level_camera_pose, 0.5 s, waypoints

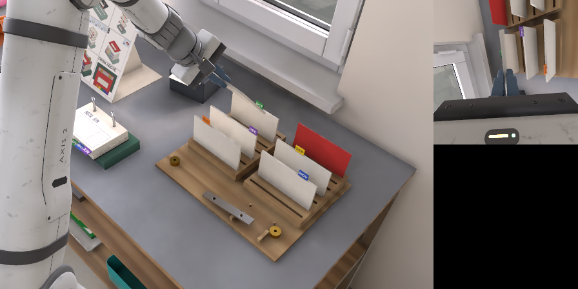R 51 596 810, 59 75 31, -57 65 -50, 4. Camera 826, 4 70 71, 100 -6 0
R513649453559575531443565450004

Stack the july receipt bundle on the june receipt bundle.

R466661452572540557473591469000
